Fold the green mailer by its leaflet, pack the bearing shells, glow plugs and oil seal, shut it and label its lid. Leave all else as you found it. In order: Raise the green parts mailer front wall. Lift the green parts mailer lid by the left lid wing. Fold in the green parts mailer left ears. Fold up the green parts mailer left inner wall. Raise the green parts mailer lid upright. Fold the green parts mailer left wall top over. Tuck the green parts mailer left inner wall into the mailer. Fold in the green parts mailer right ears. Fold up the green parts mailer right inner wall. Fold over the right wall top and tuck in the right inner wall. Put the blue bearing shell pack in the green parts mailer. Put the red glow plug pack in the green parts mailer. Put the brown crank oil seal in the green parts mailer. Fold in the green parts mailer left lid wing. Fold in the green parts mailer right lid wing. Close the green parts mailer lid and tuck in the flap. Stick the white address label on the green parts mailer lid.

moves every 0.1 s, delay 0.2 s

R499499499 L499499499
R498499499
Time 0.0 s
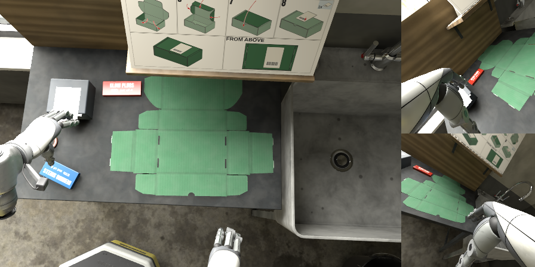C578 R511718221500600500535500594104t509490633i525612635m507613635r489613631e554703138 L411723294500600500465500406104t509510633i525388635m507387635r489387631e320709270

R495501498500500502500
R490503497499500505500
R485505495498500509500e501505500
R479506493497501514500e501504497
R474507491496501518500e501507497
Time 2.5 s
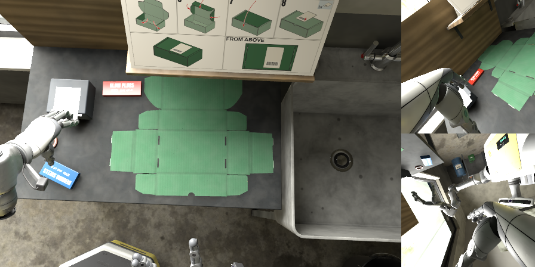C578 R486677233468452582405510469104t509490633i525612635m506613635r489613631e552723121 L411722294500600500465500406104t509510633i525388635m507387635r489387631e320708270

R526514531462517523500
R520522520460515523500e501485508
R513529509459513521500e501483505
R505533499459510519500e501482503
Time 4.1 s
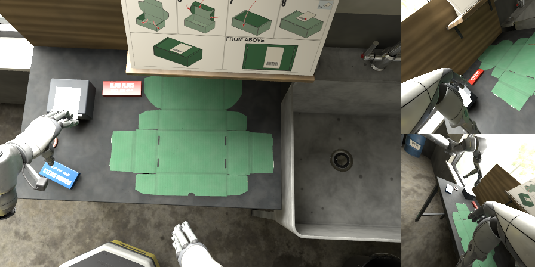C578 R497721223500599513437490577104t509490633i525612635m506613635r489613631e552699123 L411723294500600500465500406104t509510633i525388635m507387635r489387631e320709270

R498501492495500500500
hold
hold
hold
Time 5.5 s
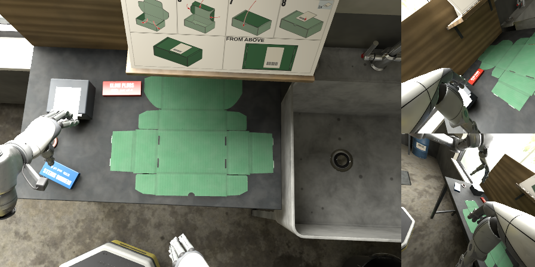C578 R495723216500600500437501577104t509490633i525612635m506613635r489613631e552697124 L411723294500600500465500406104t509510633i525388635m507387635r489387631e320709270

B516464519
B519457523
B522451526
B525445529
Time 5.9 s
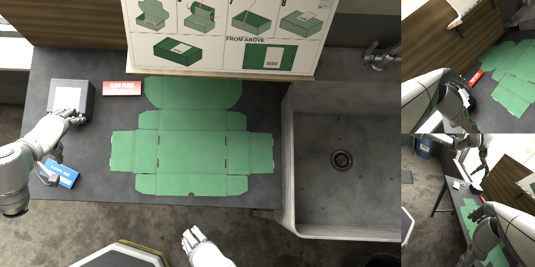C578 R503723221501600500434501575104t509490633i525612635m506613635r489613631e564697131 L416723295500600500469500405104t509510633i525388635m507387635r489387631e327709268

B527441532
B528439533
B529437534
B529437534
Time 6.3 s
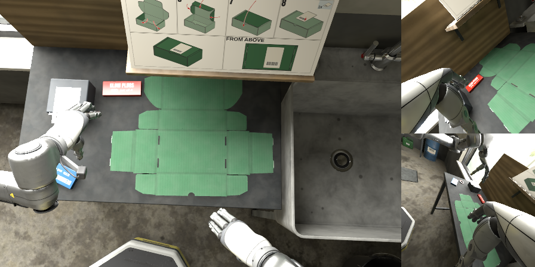C578 R524723234500600500427500568104t509490633i525612635m506613635r489613631e589697148 L430723299500600500478500402104t509510633i525388635m507387635r489387631e341709264

B529439533
B527441532
B525445530
B522450527
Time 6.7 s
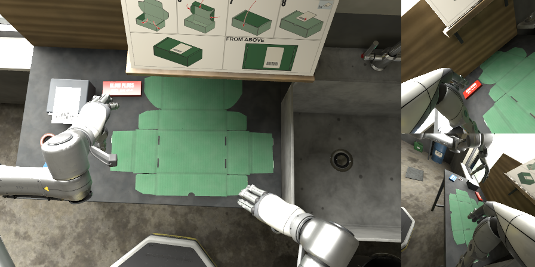C578 R543723249500600500420500560104t509490633i525612635m506613635r489613631e616697170 L443723305500600500488500401104t509510633i525388635m507387635r489387631e358709260

B520457523
B516464520
B512472515
B509481510
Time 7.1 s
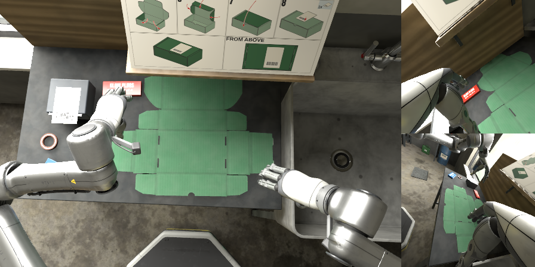C578 R556723261500600500416500554104t509490633i525612635m506613635r489613631e637697190 L452723310500600500496500400104t509510633i525388635m507387635r489387631e371709259

B505490505
hold
hold
hold
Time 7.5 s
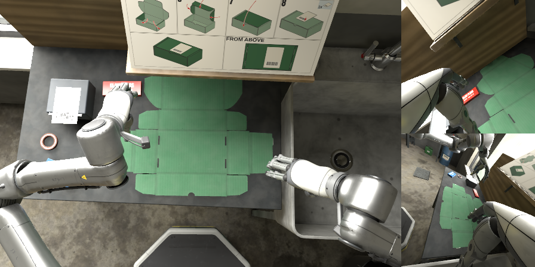C578 R560723266500600500414500552104t509490633i525612635m506613635r489613631e644697199 L455723312500600500498500400104t509510633i525388635m507387635r489387631e377709259

hold
hold
L499500499
Re500499501 Le499500500
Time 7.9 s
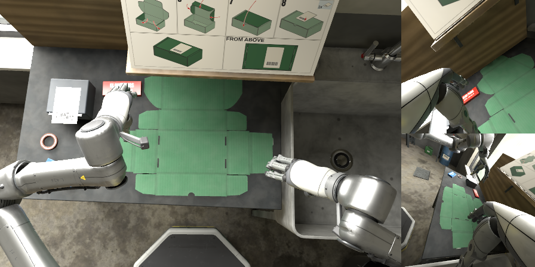C578 R560723266500600500414500552104t509490633i525612635m506613635r489613631e644697198 L455723312500600500498500400104t509510633i525388635m507387635r489387631e377709259

R499500498e501495500 Le499498499
Re501491499 Le499496499
Re501489499 Le498495499
Re501488499 Le498494498
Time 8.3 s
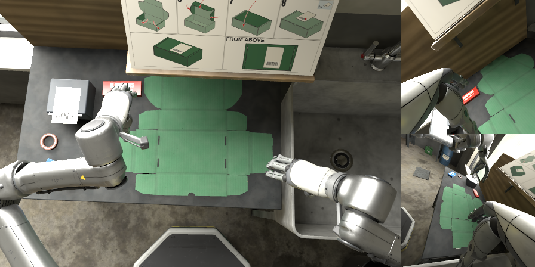C578 R560723266500600500414501552104t509490633i525612635m506613635r489613631e645696198 L454723312500600500498500400104t509510633i525388635m507387635r489387631e377708258

R499499499e501487499 L500500499e498493498
Re501487499 Le498494498
Re501489499 Le498494498
Re501490500 Le498494498
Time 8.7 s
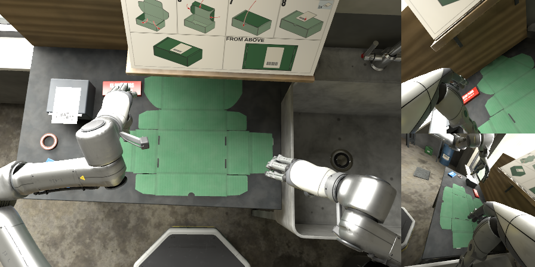C578 R560723266500600500414501552104t509490633i525612635m506613635r489613631e645689196 L455723312500600500498500400104t509510633i525388635m507387635r489387631e375705258

Re501492501 L499499499e499495498
Le500496499
R500498499
R500498499
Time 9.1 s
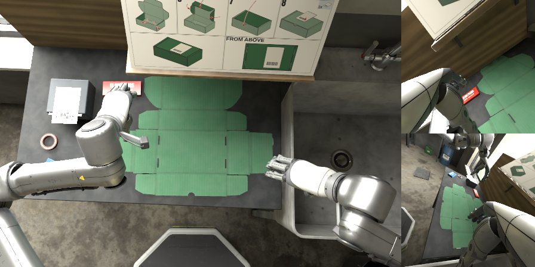C578 R560723266500600500414501552104t509490633i525612635m506613635r489613631e646684195 L454723312500600500498500400104t509510633i525388635m507387635r489387631e375702257

hold
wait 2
Li499500500m500507500r500502500
Li496500500m499528494r499521500
Li493500500m499554474r499555485
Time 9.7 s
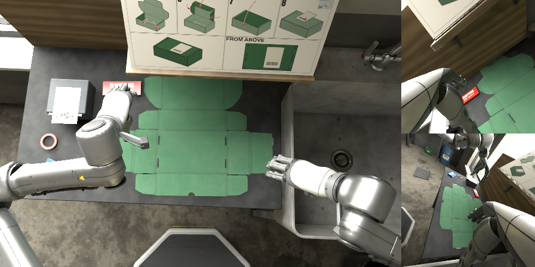C578 R560723266500600500414500552104t509490633i525612635m506613635r489613631e646683195 L454723312500600500498500400104t509510633i525388635m507387635r489387631e374702256

Li493500500m500555451r500563458
Lm501534457r501544444
Lm501511476r502516457
Lm501502492
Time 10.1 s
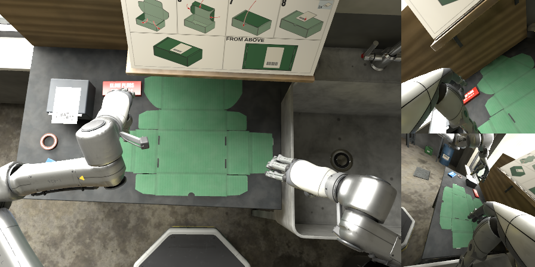C578 R560723266500600500414500552104t509490633i525612635m506613635r489613631e646683195 L454723312500600500498500400079t509510633i519388635m505442609r488441615e374702256

Lm500501494r501500494
Lr500500498
hold
hold
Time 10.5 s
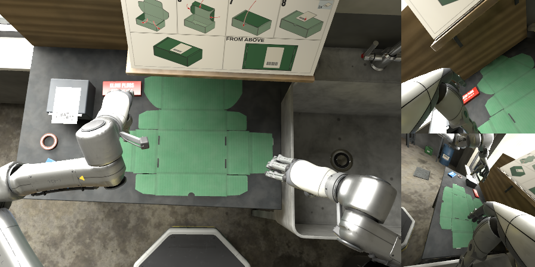C578 R560723266500600500414500552104t509490633i525612635m506613635r489613631e646683195 L454723312500600500498500400074t509510633i517388634m507453583r489457572e374702256

hold
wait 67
R489503507500497500500t500501500i500499500m500499500r500499500
R478507517500493500500t501505501i500495501m500495500r500495500
R468511526500489500500t501508501i500492501m500492500r500492500
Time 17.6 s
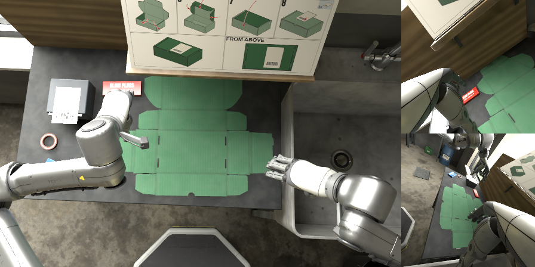C578 R560723266501600500414501551104t509490633i525612635m506613635r489613631e646683195 L454723311500600500498500400073t509510633i517388634m506453580r489457572e374702256

R462512530500488499500t502510500i500490500m500490500r500490500
R460512530501488499500t502510500i500490500m500489500r500489500
R461512529501488500500t502510500i500491499m500489500r500489500
R466511526501489500500t501505500i500491500m500490500r500495500
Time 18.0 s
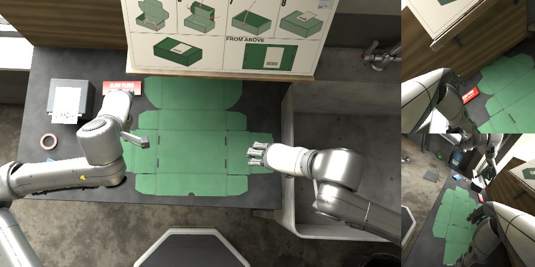C578 R546728278501600499407502537086t510500634i525602636m506603635r489603631e639700219 L455723312500600500498500400073t509510633i517388634m506453580r489457572e375702256

R473508521501491500500t501505500i500496500m500495500r500495500
R485504511501495500500t501504500i500497500m500497500r500496500
Rt500504500i500498500
Rt500512500i500492500m500496500
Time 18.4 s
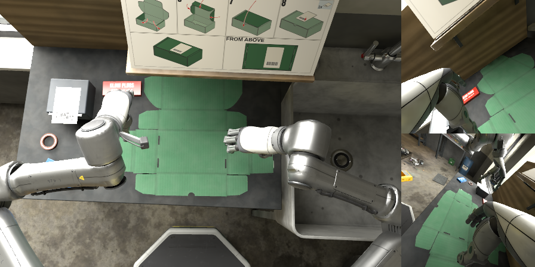C578 R533733289502600499403502523068t512508634i525593636m506593635r489595631e626709238 L454723312500600500498500400073t509510633i517388634m506453580r489457572e374702256

Rt500501500i500499500m500499500
L500499499
hold
R500499500
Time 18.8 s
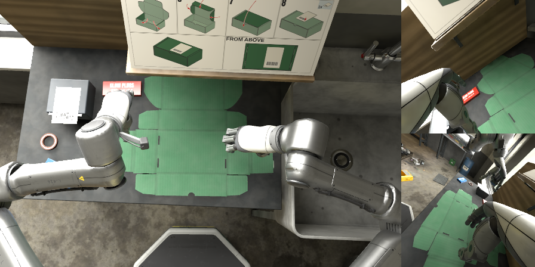C578 R533733289502600500403502523058t513515634i525588636m506590635r489592631e625709239 L454723311500600500498500400073t509510633i517388634m506453580r489457572e374702256

R500499500
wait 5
R500500499
Re500499500 Le500499500
Re500498499 Le500498499
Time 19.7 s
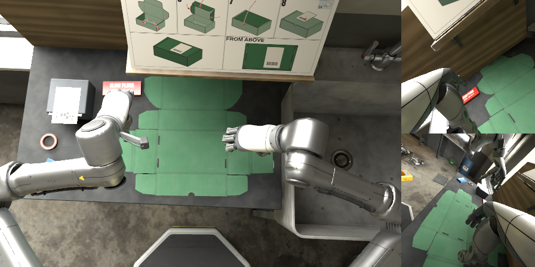C578 R533733290502600500403502523063t512511634i525590635m506591635r489592631e625709239 L454723311500600500498500400073t509510633i517388634m506453580r489457572e374702256

hold
Re499498499 Le500498499
L500501499
Re500495498 Le500496499
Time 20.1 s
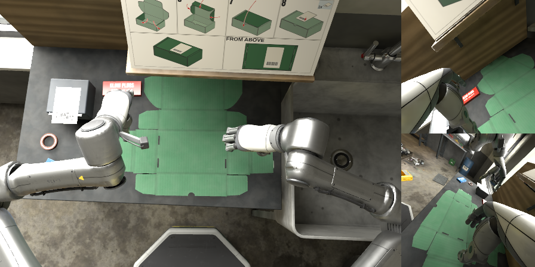C578 R533733290501600500403501523063t512511634i525590635m506591635r489592631e625708239 L454722312500600500498500400073t509510633i517388634m506453580r489457572e374701256

Re500495498 Le499496498
Re500493498 Le499494498
Re500495497 Le499496498
Re499494497 Le500494497
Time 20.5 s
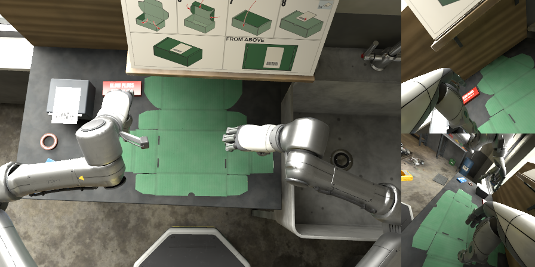C578 R533733290501600500403501523063t512511634i525590635m506591635r489592631e626706238 L455723312500600500498500400073t509510633i517388634m506453580r489457572e374699255

Re499493497 L500500499e500494497
Re499492497 Le499493497
Re499492497 Le499493497
R499500499e499492496 L499499499e500493496
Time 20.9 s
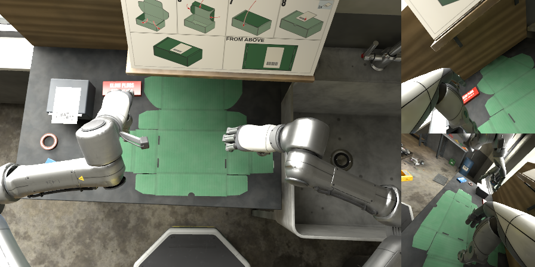C578 R533733290502600500403502523063t512511634i525590635m506591635r489592631e626703236 L455723312500600500498500400073t509510633i517388634m506453580r489457572e373696254

Re498492496 Le500493496
Re498491496 Le500492496
Re498491496 Le501492496
Re498491496 Le501491496
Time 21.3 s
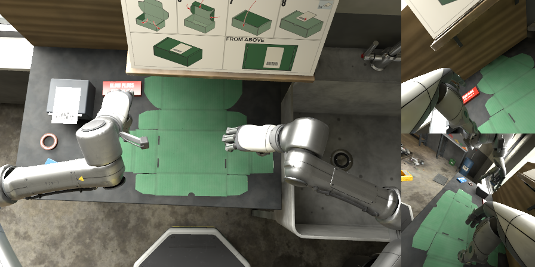C578 R533733290501600499403502523063t512511634i525590635m506591635r489592631e625699234 L454723312500600500498500400073t509510633i517388634m506453580r489457572e373693252

Re498491496 Le501491496
Re498491496 Le501492496
Re498491496 Le501492496
Re497491496 Le501491496
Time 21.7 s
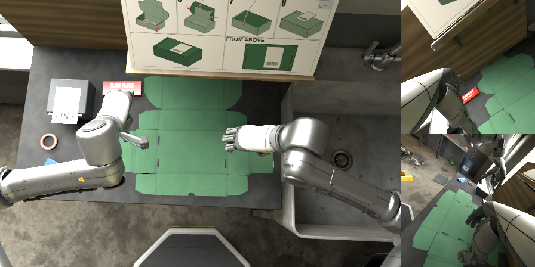C578 R533733290501600499403502523063t512511634i525590635m506591635r489592631e625695233 L454723312500600500498500400073t509510633i517388634m506453580r489457572e373688251

Re497491496 Le502491496
Re497490496 Le502491496
R500499499e497490496 Le502491496
Re497490496 Le502491496
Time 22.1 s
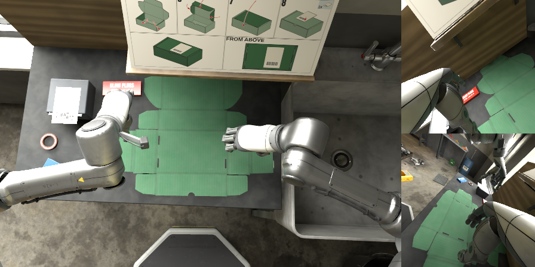C578 R533733290501600499403502523063t512511634i525590635m506591635r489592631e624690231 L454723312500600500498500400073t509510633i517388634m506453580r489457572e373684249

Re496490497 Le502491496
Re496490497 Le502490496
Re496490497 Le503491496
Re496491497 L500499498e503491496
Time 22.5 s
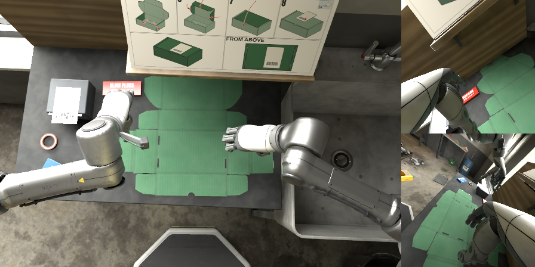C578 R533733290501600500403502523063t512511634i525590635m506591635r489592631e623686229 L454723312500600500498500400073t509510633i517388634m506453580r489457572e374680247

R500498499e497492497 Le503493497
Re497494498 Le502494498
Re497495499 L500498499e502495499
Re498495499 Le502495499
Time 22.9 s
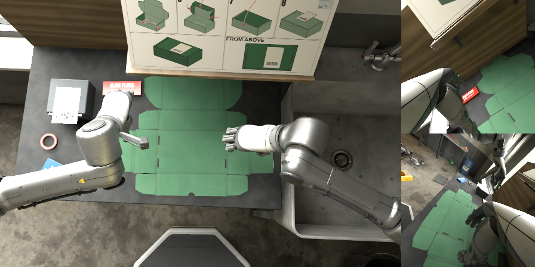C578 R533733290501600500403502523063t512511634i525590635m506591635r489592631e621682227 L454723311500600500498500400073t509510633i517388634m506453580r489457572e374676245

hold
Re498497500 Le502497499
hold
hold
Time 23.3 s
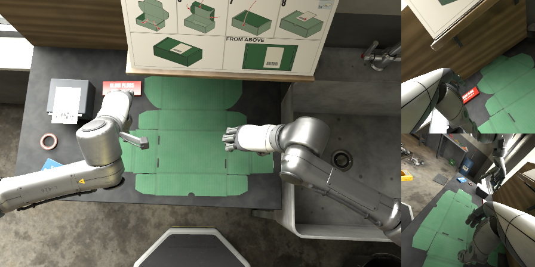C578 R533733290501600500403502523063t512511634i525590635m506591635r489592631e621680226 L454723311500600500498500400073t509510633i517388634m506453580r489457572e375674244

hold
hold
hold
hold
hold
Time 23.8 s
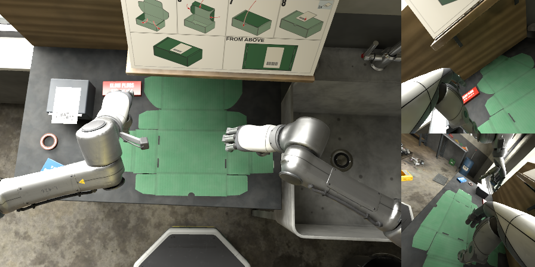C578 R533733290502600500403502523063t512511634i525590635m506591635r489592631e621679226 L454723311500600500498500400073t509510633i517388634m506453580r489457572e375674244

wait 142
R494504502500499500500 L504503493501500500500t500497501i499506502
R488510505500497500500 L508507487502500500500t501493501i500510502
R482515508500496500500 L511510483502500500500t502490501i500512501
R479517510501496500500 L513512481502500500500t502489500i500511500
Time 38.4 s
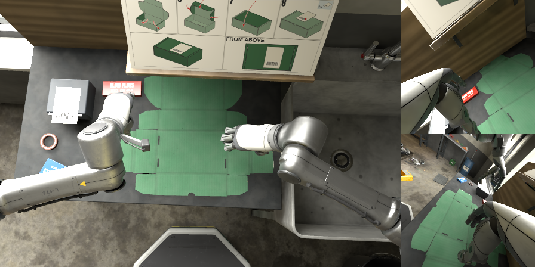C578 R531734290501600500402502522063t512511634i525590635m506591635r489592631e620680227 L456724310500600501498501400071t509509633i516390635m506453580r489457572e375675243

R477519512501495500500 L515514478503500500500t502491499i500508498
R476521512500494500500 L517514475504500500500t502491498i500509495
R474522512500494500500 L517516474503500500500t502491495i500510492e510518492
R474521513501495500500 L517516474503500500500t502490492i500510490e511517493
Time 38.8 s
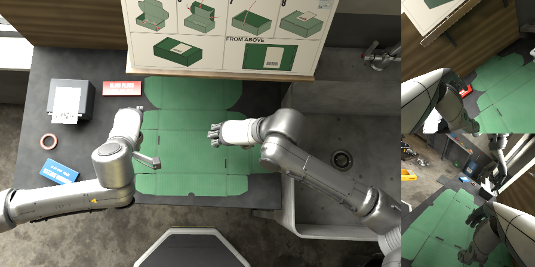C578 R523743296501600499401502515063t512511634i525590635m506591635r489592631e611684233 L461729302500600505499505400050t511495634i516406635m506453580r489457572e378682240

R475521514501495500500 L517516474503500500500t502490490i500509493
R476522514501495500500 L518516474503500500500t502490493i500504496
R479521516501496500500 L518515474503500500500t501492496i500503499
R484519518501497500500 L518516474503500500500t500500499i500503500
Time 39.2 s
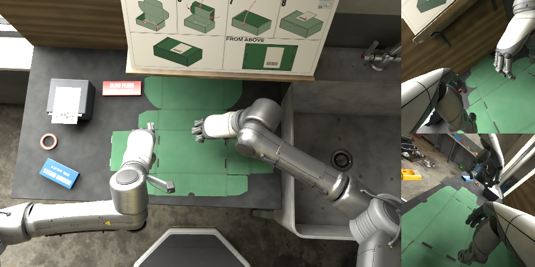C578 R512752302502600499400502506063t512511634i525590635m506591635r489592631e598688241 L469736291500600510499510400030t514482624i516419624m506453580r489457572e382690236

R490515518501498500500 L517516474503500500500e513517490
R496511517 L518516475504501500500t500502500e513516491
R499508515 L518516474503501500500t500497500e514517490
R500506511 L518516474503500500500e515518489
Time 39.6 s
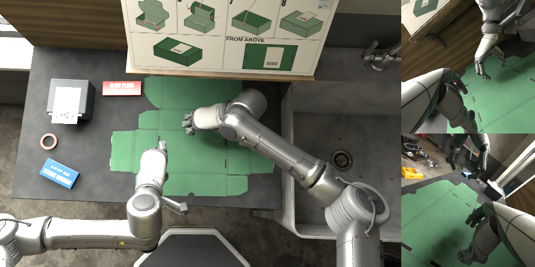C578 R506761310502600499400502502063t512511634i525590635m506591635r489592631e586690247 L476743280500599515499515401027t515481622i517422624m506453580r489457572e388699231

L517516475503500500500t500496500e516517488
L516516476503500500500t500499500i501503499r500500499e515515488
L515517478503500500500t500499500i500500499r500499500e514513488
R500499499 L513518481e512511490
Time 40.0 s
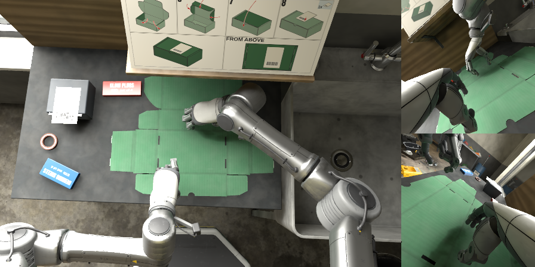C578 R506763314502600500400502502063t512511634i525590635m506591635r489592631e581689249 L483750270500598519498519402023t515477622i517422624m506453580r489457572e394707226

L508518487501500500500i500499500
L505517493
L502514497r500501500
L500511498
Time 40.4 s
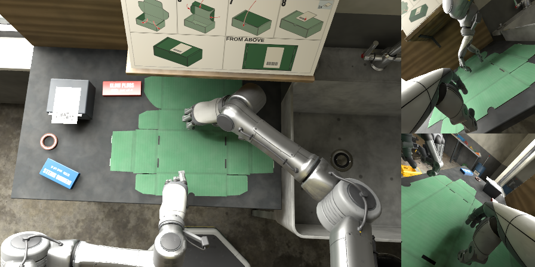C578 R506763314502600500400502502063t512511634i525590635m506591635r489592631e581689249 L488758264500597522498522403022t515476622i517422623m506453580r489456572e399712221

L500506499
hold
hold
hold
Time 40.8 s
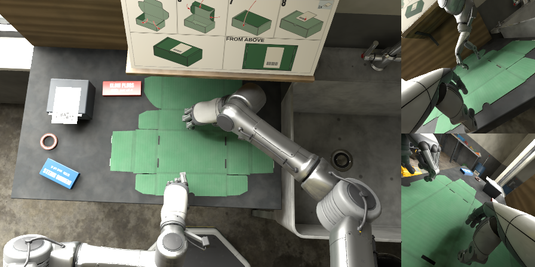C578 R506763314502600500400502502063t512511634i525590635m506591635r489592631e581689249 L488762263500598522498522402022t515476622i517423623m506453580r489457572e400713219

hold
hold
L500498499501500500500
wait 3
R500502508 L499507499
R500505516 L499513499e500500501
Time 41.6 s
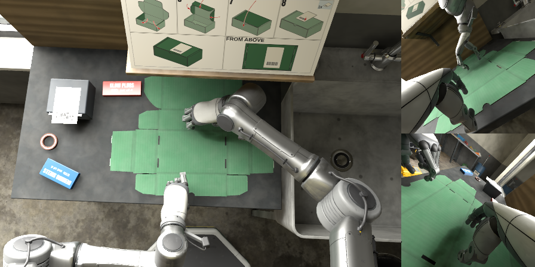C578 R506763314502600500400502502063t512511634i525590635m506591635r489592631e581689249 L488762263500597523498523403022t515476622i517423623m506453580r489457572e400713219

R499509513500499500500 L500510499
R499511505 L500503500
R500506501
R501504499
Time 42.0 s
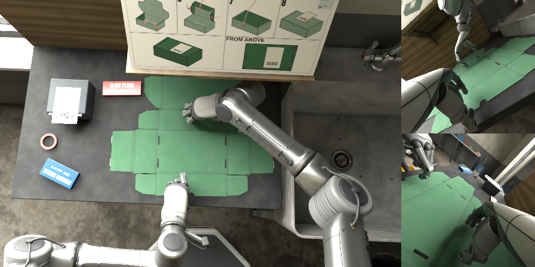C578 R506766319501600500400501502063t512511634i525590635m506591635r489592631e576689252 L488766263500597523498523403022t515476622i517423623m506453580r489457572e400713219

Ri500501500
Rm500501501
hold
Ri499502500m500502501
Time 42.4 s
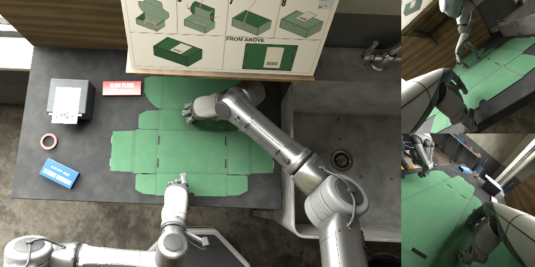C578 R506766319500600500400500501063t512511634i525590635m507590635r489592631e574689252 L488766263500597523498523403022t515476622i517423623m506453580r489457572e400713219

L500500500
R501504499 L500505502
R501505499m499503501 L500509504
Ri499502501 L500507504
R501506499 L500502504
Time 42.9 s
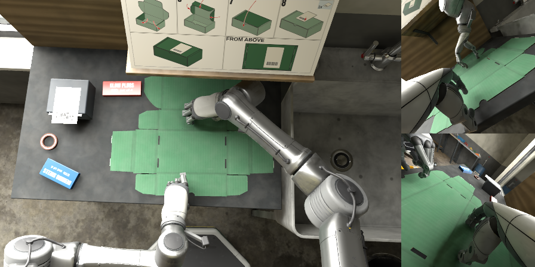C578 R506766319500600500400500501063t512511634i525590635m507590635r489592631e574689252 L488767264500597523498523403022t515476622i517423623m506453580r489457572e400713219

Rm499503502 L499500505
L499500506
hold
Ri500503500 L499500502
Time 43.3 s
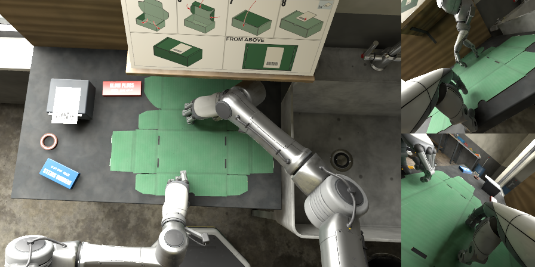C578 R506766319500600500400500501063t512511634i525591636m506591635r489592631e574689252 L488768265500597523498523403023t515478622i517423623m506453580r489457572e401713220

Rm500503501 L499498502t501495500
L499495502
L499492501t501493499
L500489501
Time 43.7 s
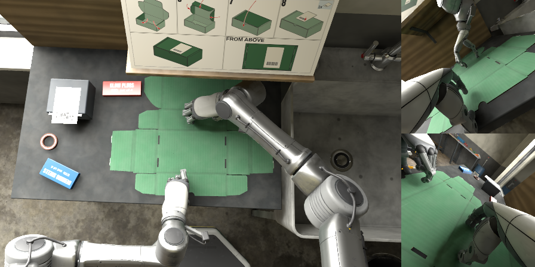C578 R506766319499600500400499501063t512511634i525591636m506591635r489592631e574689252 L488768266500597522498522403026t515480623i517423623m506453580r489457572e401713220

Rt500499500 L500484502t502492499e498495507
Rm501503501 L500479504e498494510
L500473507t502491498e498494511
L500468510e499493512
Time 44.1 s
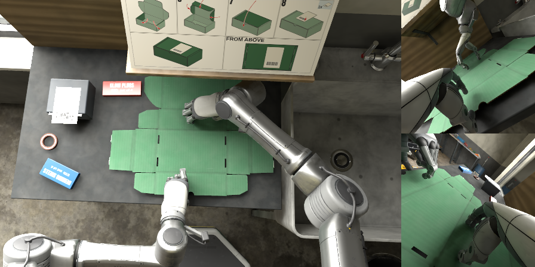C578 R506766320500600500400500501064t512511634i525591636m506591635r489592631e574689252 L488764266500597523498523403025t515480623i517423623m506453580r489457572e400712221

Ri500503499 L500464514t502489498e500490515
L500462518e501489518
L500460523t502488498e501487522
Ri500501500 L500461527t502487498e502485524
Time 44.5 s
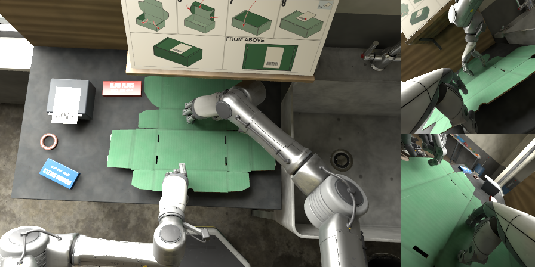C578 R506766320500600500400500501064t512511634i525591635m506591635r489592631e574689252 L488751270500597522498522403026t515480623i517423623m506453580r489457572e400709226

Rt500501500 L500465530t503486498e502484524
Ri500500501m501504502 L500470530e502484521
Ri500499501 L500483521t503486498e501490513
hold
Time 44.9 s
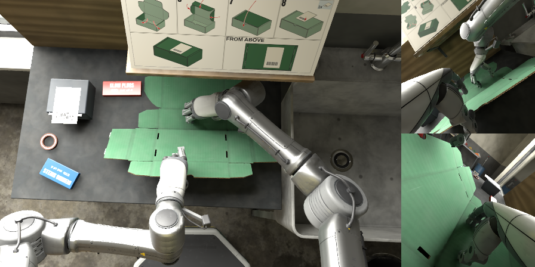C578 R506766320500600501400500502066t512510634i525593635m506591635r489592631e574689252 L488734279500598522498522402025t515479622i517423623m506453580r489457572e400703235

Ri500499500 Lt502490500
Ri500499500
Ri500498500 L501505501t501493501
L501513495t501494502
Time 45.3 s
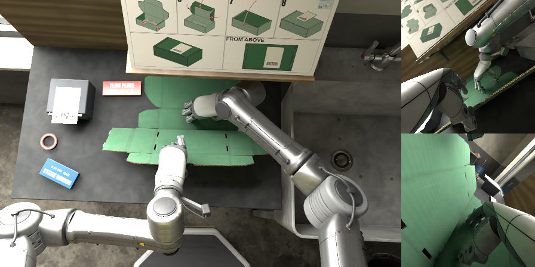C578 R505766320500600501400500502065t512511634i525593636m506591635r489592631e574689252 L488729284500598522498522402019t516473620i517423623m506453580r489457572e401701238

L501523487t501495502
Ri501497500 L501532479
Rm501505501 L500539476t501493502e498515479
L500544477e498514479
